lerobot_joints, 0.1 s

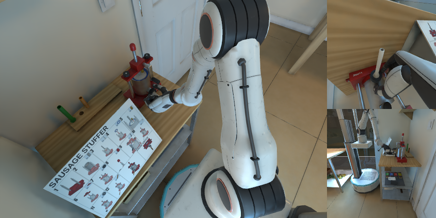R joints 37 39 128 104 51 60, 601 -223 845, 93 -28 -25, 2 70 -71, 31, tips 22 30 177, 21 104 178, 9 61 105, -14 57 94, -31 55 84. Torso joints 571. Base. Camera 162 152 1614, 36 -37 -86, -77 -63 -5
{"j1.pos": 36.8, "j2.pos": 38.6, "j3.pos": 127.8, "j4.pos": 104.5, "j5.pos": 50.7, "j6.pos": 59.9, "grip.pos": 23, "thumb_x.pos": 21.6, "thumb_y.pos": 30.1, "thumb_z.pos": 176.5, "index_x.pos": 21.2, "index_y.pos": 104.4, "index_z.pos": 178.3, "middle_x.pos": 8.7, "middle_y.pos": 61.3, "middle_z.pos": 104.9, "ring_x.pos": -13.8, "ring_y.pos": 57.2, "ring_z.pos": 93.8, "little_x.pos": -30.6, "little_y.pos": 55.4, "little_z.pos": 84.5, "t1.pos": 571.2, "forward.pos": 0.0, "left.pos": 0.0, "turn_left.pos": 0.0}

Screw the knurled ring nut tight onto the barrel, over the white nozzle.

{"j1.pos": 35.4, "j2.pos": 41.0, "j3.pos": 128.0, "j4.pos": 107.8, "j5.pos": 52.0, "j6.pos": 56.1, "grip.pos": 22, "thumb_x.pos": 21.9, "thumb_y.pos": 30.5, "thumb_z.pos": 176.6, "index_x.pos": 21.1, "index_y.pos": 101.3, "index_z.pos": 178.2, "middle_x.pos": 8.6, "middle_y.pos": 61.9, "middle_z.pos": 104.8, "ring_x.pos": -13.9, "ring_y.pos": 57.2, "ring_z.pos": 93.9, "little_x.pos": -30.3, "little_y.pos": 55.5, "little_z.pos": 84.6, "t1.pos": 571.3, "forward.pos": 0.0, "left.pos": 0.0, "turn_left.pos": 0.0}
